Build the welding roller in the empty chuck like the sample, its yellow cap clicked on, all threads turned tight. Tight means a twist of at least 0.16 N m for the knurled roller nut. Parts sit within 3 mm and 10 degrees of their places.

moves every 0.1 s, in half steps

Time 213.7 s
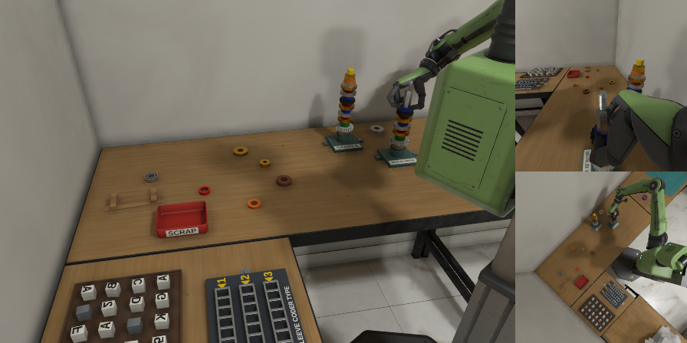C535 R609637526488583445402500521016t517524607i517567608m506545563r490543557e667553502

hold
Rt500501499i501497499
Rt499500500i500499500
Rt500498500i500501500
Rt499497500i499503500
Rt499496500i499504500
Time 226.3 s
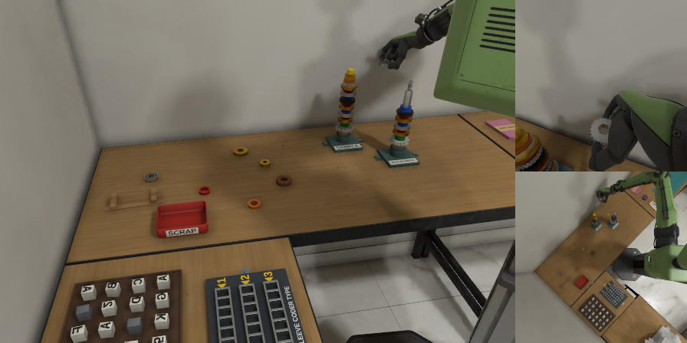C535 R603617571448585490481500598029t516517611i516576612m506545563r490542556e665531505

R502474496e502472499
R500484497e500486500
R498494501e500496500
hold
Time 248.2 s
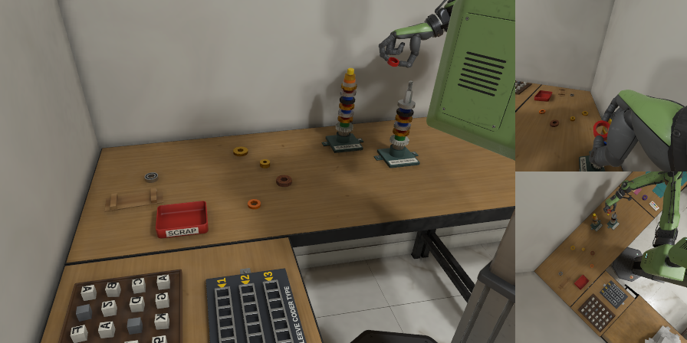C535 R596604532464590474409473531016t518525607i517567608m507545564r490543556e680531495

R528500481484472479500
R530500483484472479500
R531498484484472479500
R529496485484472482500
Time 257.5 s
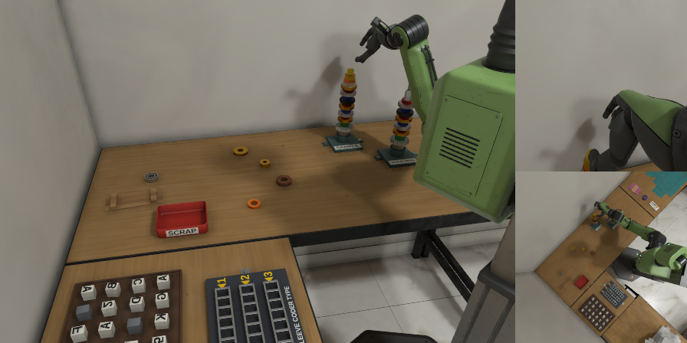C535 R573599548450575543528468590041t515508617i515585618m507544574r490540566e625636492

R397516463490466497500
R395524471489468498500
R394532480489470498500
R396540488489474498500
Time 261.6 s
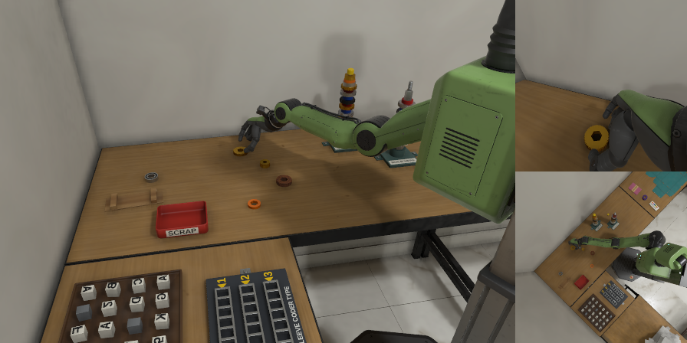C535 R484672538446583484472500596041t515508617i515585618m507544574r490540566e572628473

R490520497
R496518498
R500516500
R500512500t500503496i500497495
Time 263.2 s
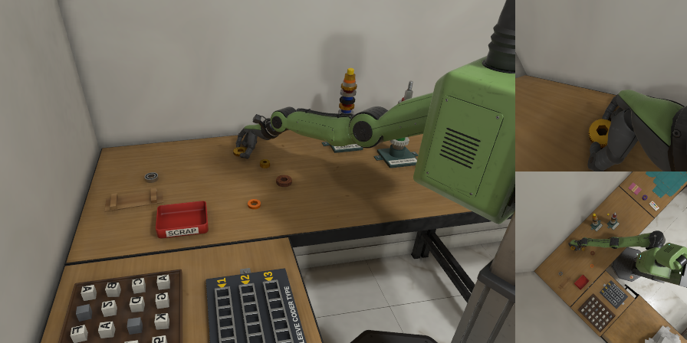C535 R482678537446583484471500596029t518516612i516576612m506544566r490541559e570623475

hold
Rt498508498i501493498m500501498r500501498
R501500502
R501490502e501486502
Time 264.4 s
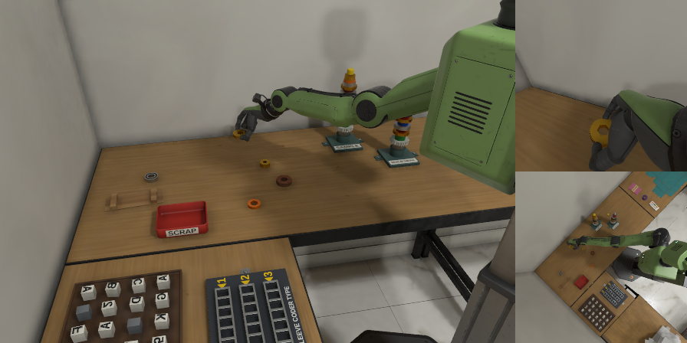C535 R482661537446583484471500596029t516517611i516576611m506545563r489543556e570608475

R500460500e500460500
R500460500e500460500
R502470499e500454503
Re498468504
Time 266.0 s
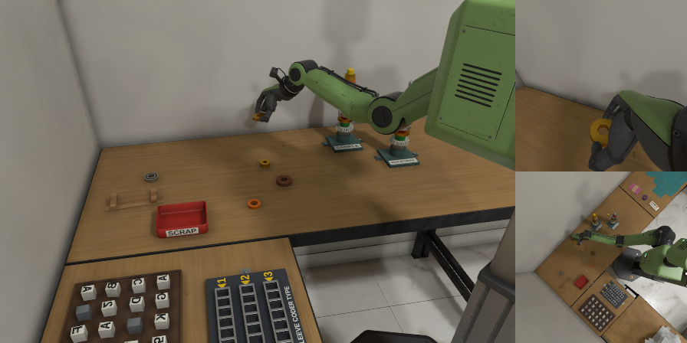C535 R498646536452586480476509597028t516517611i516576611m506545563r489543556e580612468

R598468471492506489500
R603468467494506489500
R603470464494508489500
R603474464496508488500
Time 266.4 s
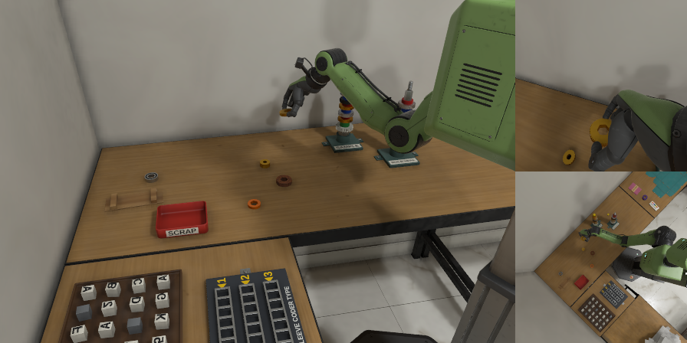C535 R522639529458588478483516597028t517517611i516576611m506545563r489543556e591622463

R605476466498508487500
R606478468500508487500
R606478468500510487500
R607480472503510488500
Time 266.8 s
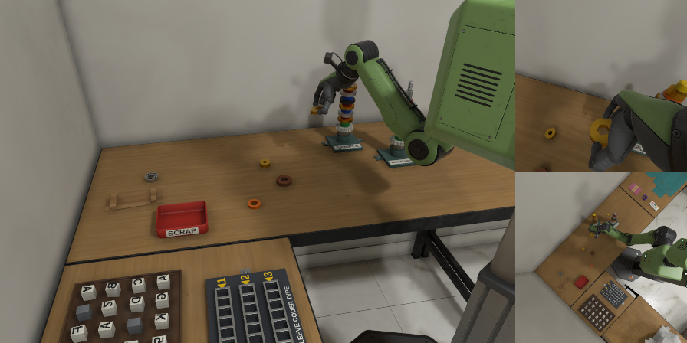C535 R545634521465592481491517598028t517517611i516576611m506545563r489543556e604628459

R607480479508512487500
R610480490512512486500
R608478501516512485500
R602474518525510486500
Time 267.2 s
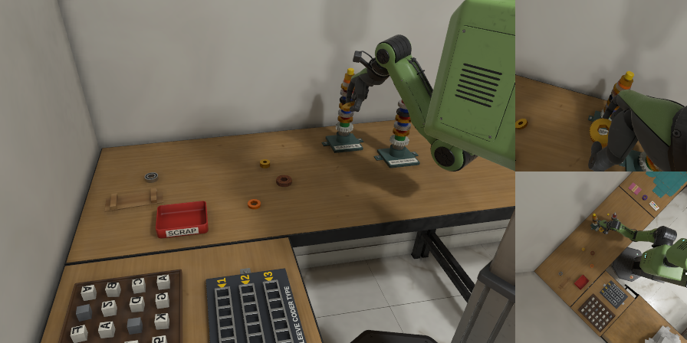C535 R568630519472596492501509600028t517517611i516576611m506545563r489543556e621631460

R592470536532508489500t502508498i500493498
R574470545535504493500
R554468545538498497500
R534468535538490501500
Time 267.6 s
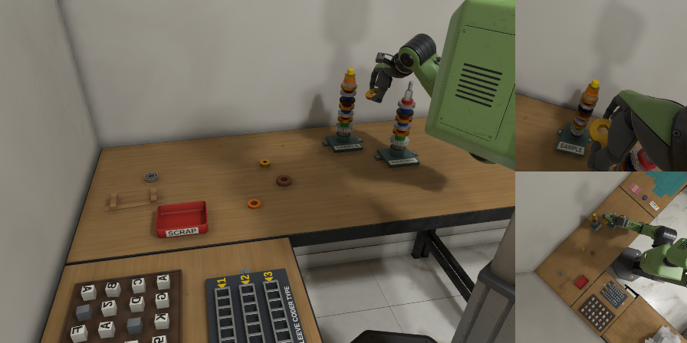C535 R583625527477596514504487599028t518517611i516576611m506545563r489543556e644628464

R520466520538484504500
R514466499534480505500
R512464483530478507500
R511466474527474509500
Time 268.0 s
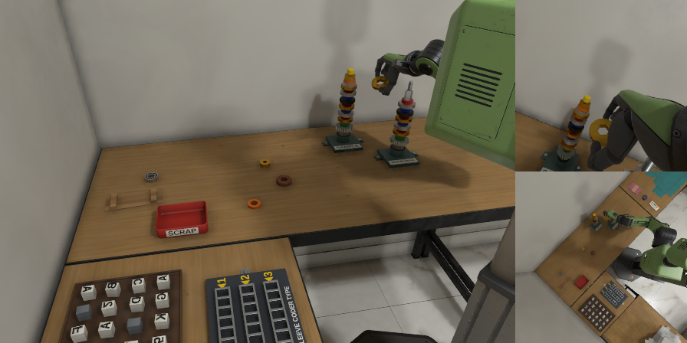C535 R588616530471588537492459591028t518517611i516576611m506545563r489543556e664620463

R509468476520470510500
R502476489514466509500
R492482503507464510500
R489488518500462507500t499507499
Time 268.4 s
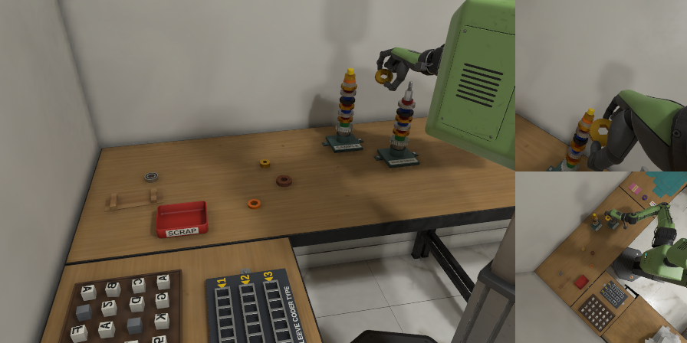C535 R588611527456581538474448581028t518517611i516576611m506545563r489543556e687595471

R486492528496462505500
R488492534492464503500
R494492535490466500500
R498490534489466498500
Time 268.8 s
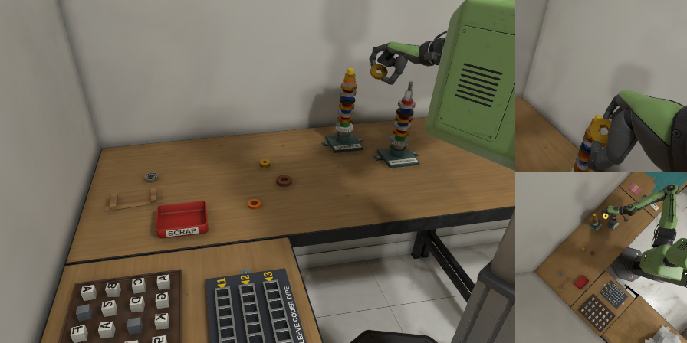C535 R586610532447581523457450575028t517517611i516576611m506545563r489543556e691565484

R503486530486468498500
R508484527484468495500
R514482522484468492500
R519482516483468490500
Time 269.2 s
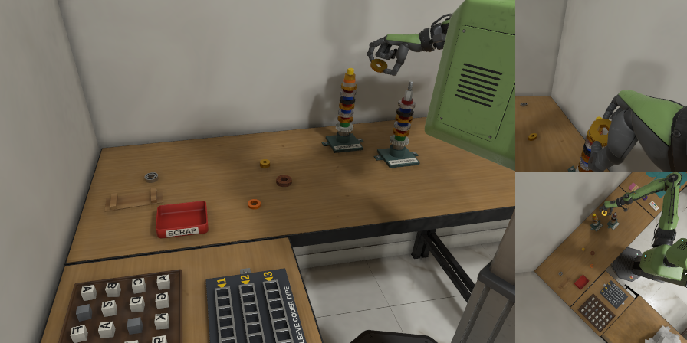C535 R587607538447585498436461566028t517517611i516576611m506545563r489543556e686545491

R523480510481468492500
R528480504480468490500
R532482496480468487500
R534488489482468486500
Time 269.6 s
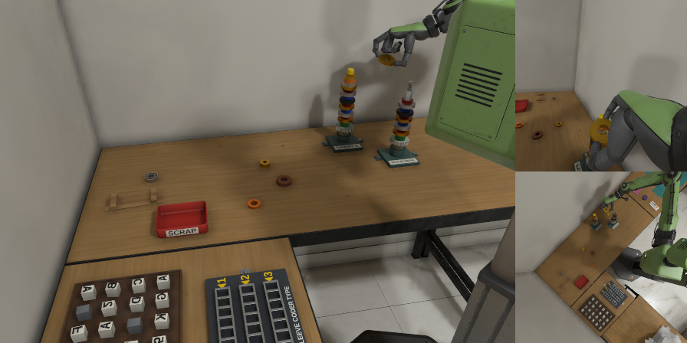C535 R593603539455586477421473555028t517517611i516576611m506545563r489543556e679533495

R537496482481468484500
R539508475481468484500
R539520468484468485500
R536530465485470486500
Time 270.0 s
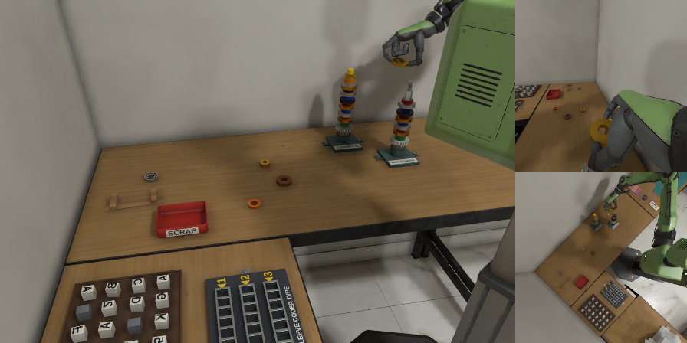C535 R602604534472586457408489538028t517517611i516576611m506545563r489543556e672528498

R532536463487474490500
R526534468491480492500
R519526476492486493500
R509514486496492495500
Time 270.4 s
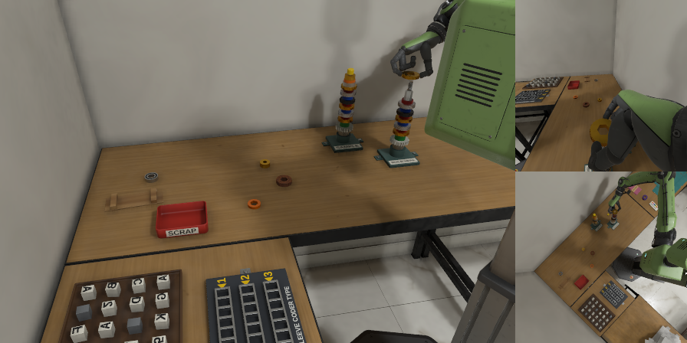C535 R609612526487583445402499521028t517517611i516576611m506545563r489543556e668529501

hold
hold
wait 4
R499498498
hold
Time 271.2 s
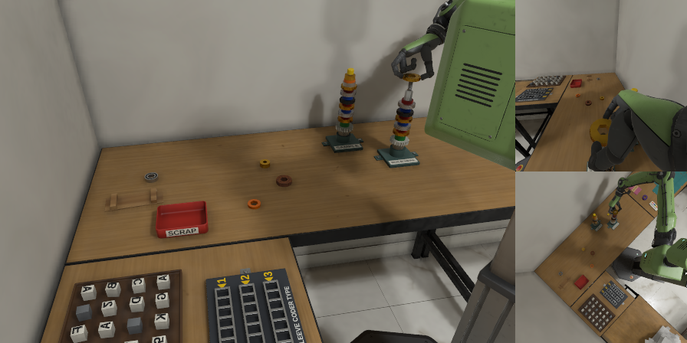C535 R609612525489583445402500520028t517517611i516576611m506545563r489543556e667529502

hold
R499500498
R499508498e500510500
R500524500e500524500
R500540500e500538500
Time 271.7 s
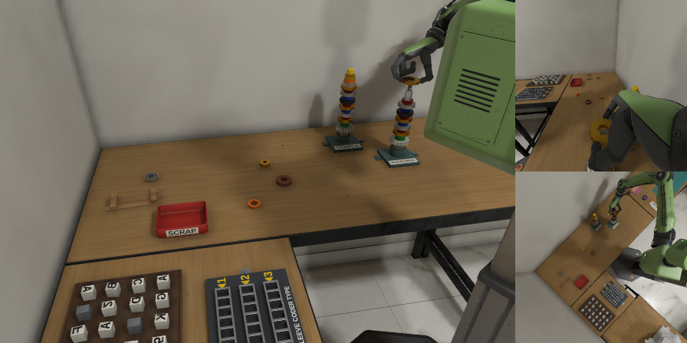C535 R609616525489583445402500520028t517517611i516576611m506545563r489543556e667531502

R500550500e500546500
R498552501e500548500
R498546501e500546500
R498536501e500542500
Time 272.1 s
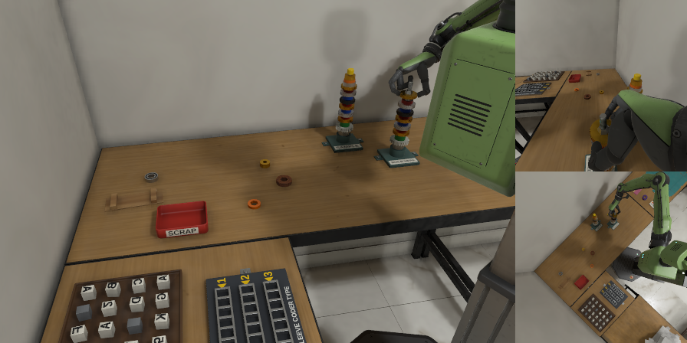C535 R609625525489583445402500520028t517517611i516576611m506545563r489543556e667541502

R498518501e499528498
hold
hold
R500500497
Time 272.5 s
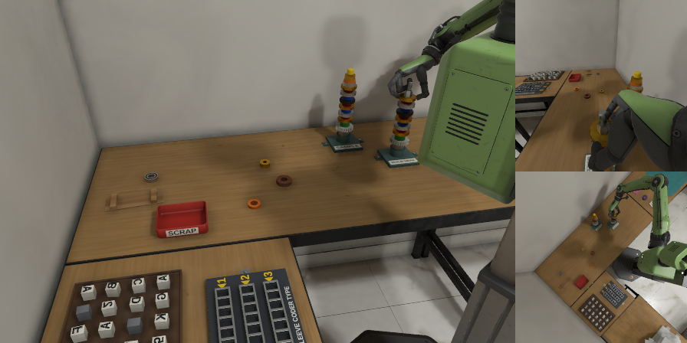C535 R609628526489583445402500520028t517517611i516576611m506545563r489543556e667544502

hold
Rt500507498i501494498
Rt500503499i500497499
Rt500500501i500500501
Rt500498503i500501503
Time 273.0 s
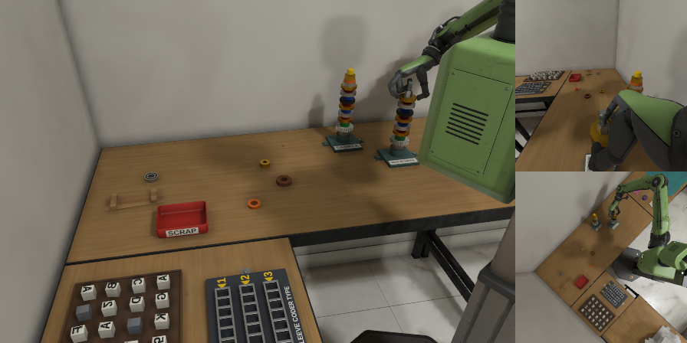C535 R609628525489583445402500520030t517516611i515577611m506545563r489543556e667545502

Rt500498505i500502506
Ri500502504
Rt500499503
Rt500498501i500502501m500499504r500499503
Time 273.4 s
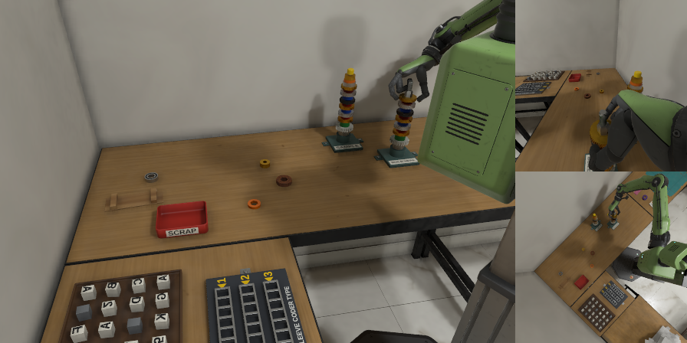C535 R609628525489583445402500520033t517514616i515580616m506545563r489543556e667544502

Ri500502500m500499505r500498504
R502496513502506499500t499497499i500503500m500499507r500499505
R507490532502514499500i500503500m500500506r501499505
R511474552502520499500t499497499m500500505r501499505
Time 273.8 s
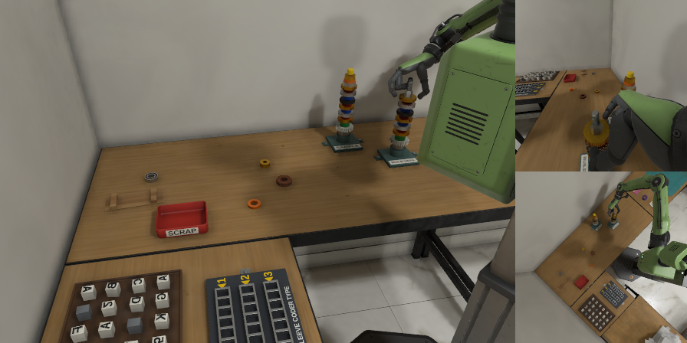C535 R610626530486583446404500526037t516511615i515583617m506543571r490541562e668545501

R515454559500522500500t499499498i500500497m500500504r501499505
R509426546497512502500t500503496i500499498m500500502
R500404520492500506500t500505499i500496499m500501500r500500501
R494400502490494507500t500502496i500498496m500500501
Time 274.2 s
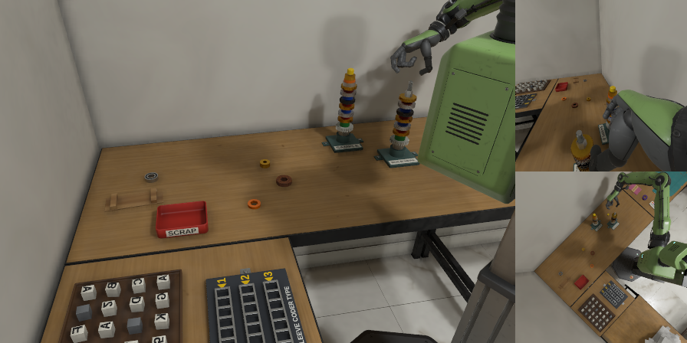C535 R611609538480581445405499533034t515513613i515581615m506544574r490540566e669541500

R495408494491492504500t500502500i500497499m500500499
R500426493492494503500t500498500i500502499m500500501
R502448493494496502500t500501500i500499500
R502472496t500505499i500495498m500500498r500500498
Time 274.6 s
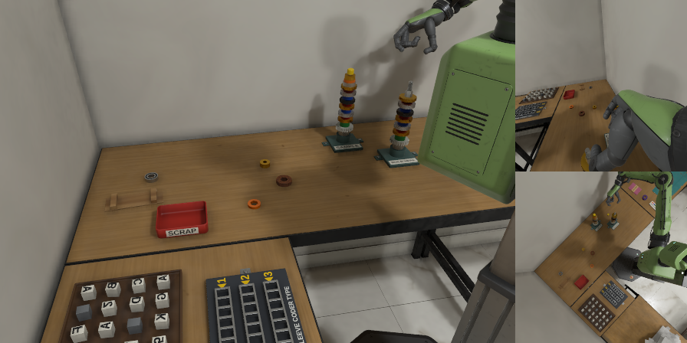C535 R611595537480578440404498529033t515514612i515580613m506544574r490540566e668536498

R500488497t500500499i500501500m500499500r500500501
Rt500503499i500498499m500500499r500500499
Rt500497500i500502500m500500501r500500501
Rt500503500i500496499m500500499r500500499
Rt500497499i500502499m500500501r500500501
Rt500498498
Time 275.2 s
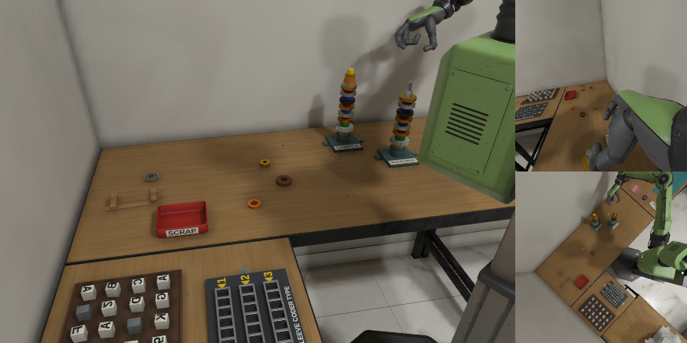C535 R611595536480578440404498529029t515516611i515577611m506543573r490540565e669536497

R500502500
R500502500500500500500
hold
hold
B500500501
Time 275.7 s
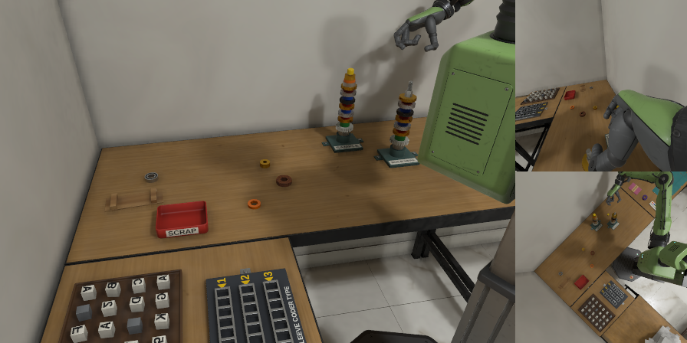C535 R611595536480578440404498529033t515514609i515580611m506543574r490540566e669536497

B500500505
B500500512
B500500520
B500500528
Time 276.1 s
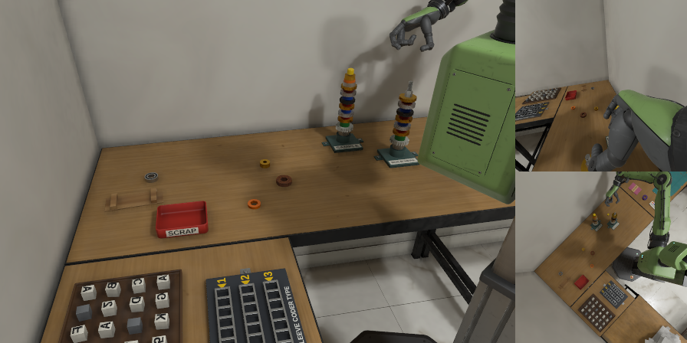C535 R607595537482578440403498526033t515514609i515580611m506543574r490540566e665536499

B500500535
R498500497 B500500541
B500500548
B500500554
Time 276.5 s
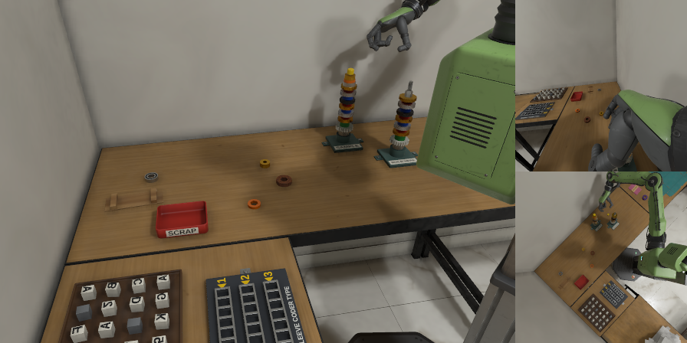C535 R592595536488578438401498516033t515514609i515580611m506543574r490540566e652536506

B500500561
R497498500 B500500565
B500500570
B500500574
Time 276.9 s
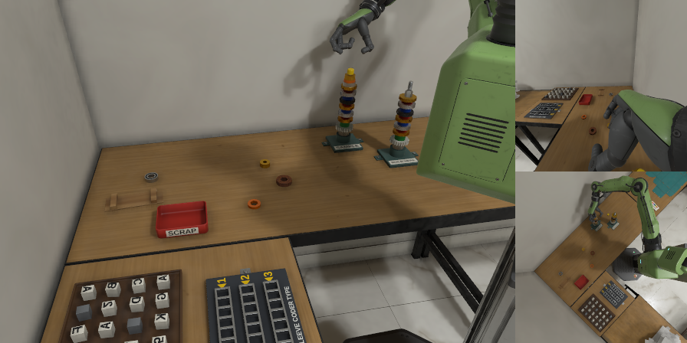C535 R562595530502578437400498495033t515514609i515580611m506543574r490540566e629536513

R499500498 B500500578
B500500580
B500500583
B500500584
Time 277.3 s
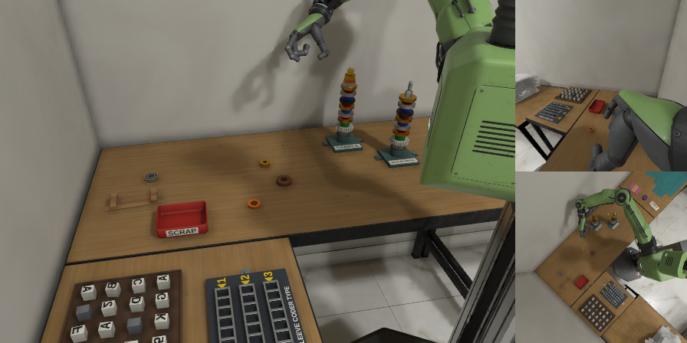C535 R530595516516578439404498472033t515514609i515580611m506543574r490540566e600536516

B500500586
B500500586
B500500586
B500500585
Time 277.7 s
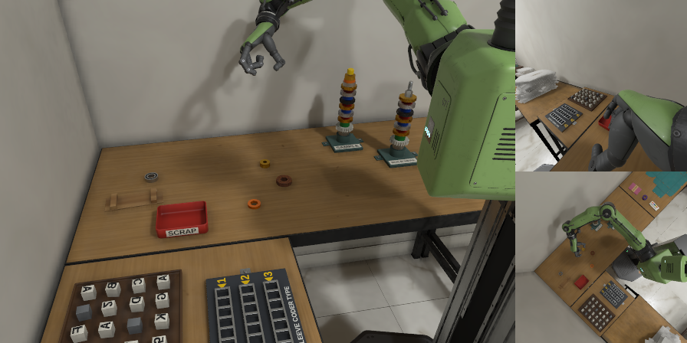C535 R501595494531578445414498448033t515514609i515580611m506543574r490540566e568535511

B500500582
B500500581
B500500577
B500500574
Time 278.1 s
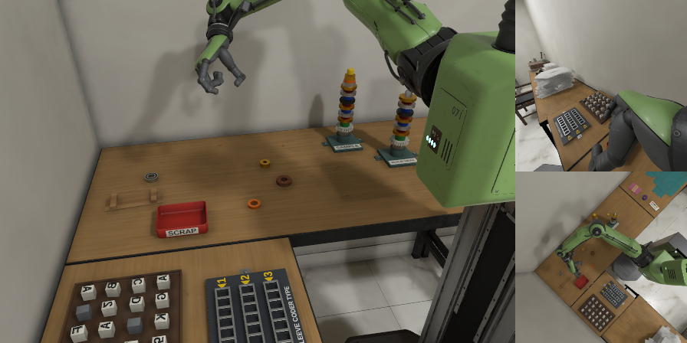C535 R481595470542578453427498432033t515514609i515580611m506543574r490540566e541535499

B500500568
B500500564
B500500558
B500500553
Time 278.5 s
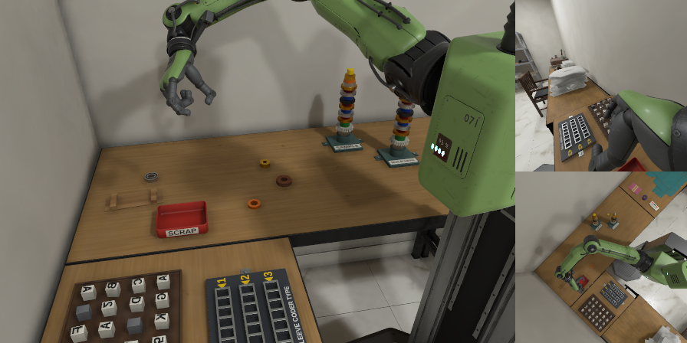C535 R467595441551578464444498417033t515514609i515580611m506543574r490540566e521535485

R500500500 B500500546
R501500502 B500500539
B500500532
B500500525
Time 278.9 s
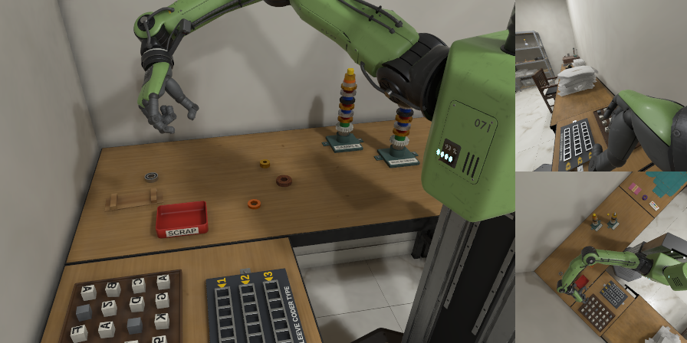C535 R462595424556578470454498411033t515514609i515580611m506543574r490540566e510536474

B500500518
R500500503 B500500511
hold
hold
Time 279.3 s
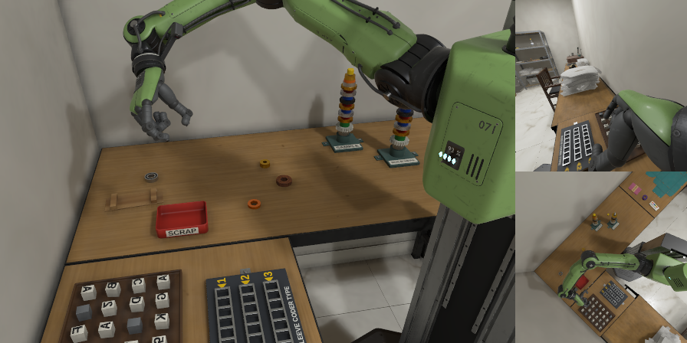C535 R460595419557578472458498409033t515514609i515580611m506543574r490540566e507536471

hold
hold
hold
R484516509498512501500
